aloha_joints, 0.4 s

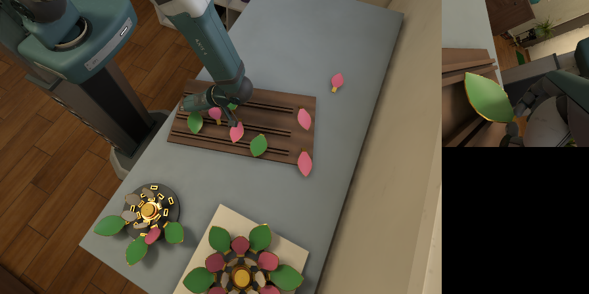R joints -8 60 94 77 148, 399 54 50, -34 27 -90, -83 -54 15, 3, tips 18 34 106, 19 59 107, 7 44 66. Torso joints 686. Base. Camera 701 -266 710, -21 32 -92, 89 46 -4
[-0.143, 1.043, 1.641, 1.350, 2.590, 0.03, 0.018, 0.034, 0.106, 0.019, 0.059, 0.107, 0.007, 0.044, 0.066, 0.686, 0.000, 0.000, 0.000]

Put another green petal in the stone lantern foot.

[-0.143, 1.013, 1.659, 1.352, 2.571, 0.00, 0.018, 0.036, 0.105, 0.019, 0.056, 0.106, 0.007, 0.044, 0.067, 0.686, 0.000, 0.000, 0.000]
